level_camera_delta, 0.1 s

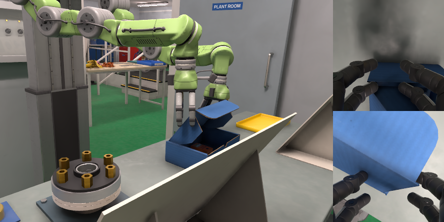R 71 235 764, 8 100 -1, -9 0 -100, 55, tips 19 -35 146, 18 36 147, -18 36 147, -18 -35 147. L 192 304 953, -4 100 -6, 80 0 -60, 30, tips 18 23 146, 18 -23 147, -18 -23 146, -18 23 146. Base. Camera 1269, 1 27 96, 100 -5 0

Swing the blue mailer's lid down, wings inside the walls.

R505507497500500500485t500501500i500494499m500500500r500500500 L496517502502500500500t500499500i500500500m500481504r500506502 B500500500
